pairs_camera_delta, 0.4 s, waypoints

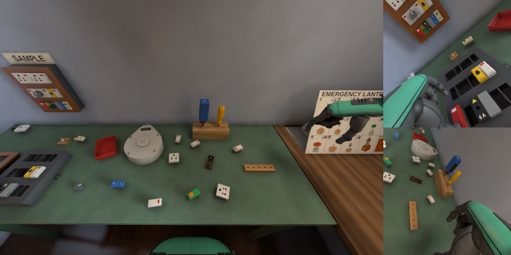R 423 21 408, 1 73 68, -77 -43 47, 43, tips 15 7 125, 15 87 125, 6 44 74, -10 40 66, -22 39 59. L -738 189 452, 0 67 75, 1 75 -67, 38, tips 15 -10 124, 16 -81 125, 6 -45 68, -10 -40 60, -22 -40 53. Base. Head 0 38. Camera 537, 0 -72 -70

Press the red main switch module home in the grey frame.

R: position x=+0 y=+0 z=+0 grip=+1 thumb thumb_x=+0 thumb_y=+0 thumb_z=+0 index index_x=+0 index_y=+0 index_z=+0 middle middle_x=+0 middle_y=+0 middle_z=+0 little little_x=+0 little_y=+1 little_z=+0 | L: position x=+1 y=-11 z=+17 rotation rx=+4.4 ry=+0.0 rz=-0.1 grip=-2 thumb thumb_x=+0 thumb_y=-1 thumb_z=+0 index index_x=+0 index_y=+0 index_z=+0 middle middle_x=+0 middle_y=+1 middle_z=+5 ring ring_x=+0 ring_y=+0 ring_z=+3 little little_x=+1 little_y=+1 little_z=+6 | base forward=+0 left=+0 turn_left=+0.0
